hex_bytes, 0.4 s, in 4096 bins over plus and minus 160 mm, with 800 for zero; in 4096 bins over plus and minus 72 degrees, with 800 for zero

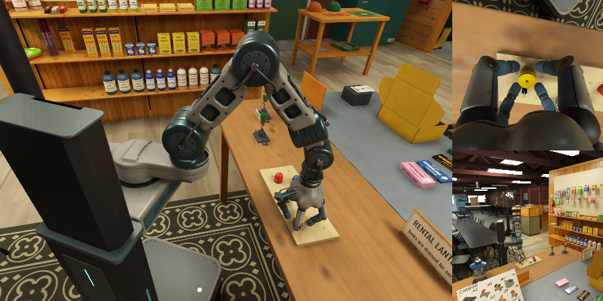R 244 678 549, 0 100 0, 38 0 92, 47, tips 0 -33 157, 33 0 157, 0 33 157, -33 0 157. Base. Camera 1505, 1 60 80, 100 -2 0

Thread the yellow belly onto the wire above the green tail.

7FF800832800800800B49800800800800800800800800800800800800800800800
